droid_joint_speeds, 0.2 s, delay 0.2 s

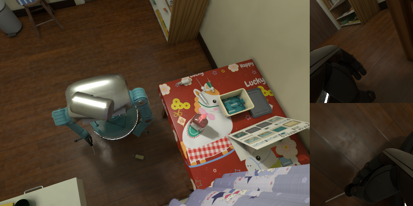R joints -4 22 -32 69 4 -30 -146, 194 -273 184, 61 4 -79, -79 0 -61, 4, tips 15 35 124, 22 54 126, 4 55 125. L joints 35 13 -90 39 50 -71 -145, 150 275 190, -10 26 -96, 93 -32 -18, 36, tips 15 -21 124, 21 -72 126, 4 -72 125. Torso joints 19. Base. Camera 689 161 2061, -35 13 -93, 29 96 3

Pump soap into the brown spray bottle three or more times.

[0.00, 0.00, 0.00, 0.00, 0.00, 0.00, 0.00, 1.00, 0.000, 0.000, 0.000, 0.000, 0.000, 0.000, 0.000, 0.000, 0.000, 0.00, 0.00, 0.00, 0.01, 0.00, 0.00, 0.00, 0.62, 0.000, 0.000, 0.000, 0.000, 0.000, 0.000, 0.000, 0.000, 0.000, 0.000, -0.071, -0.068, 0.50]
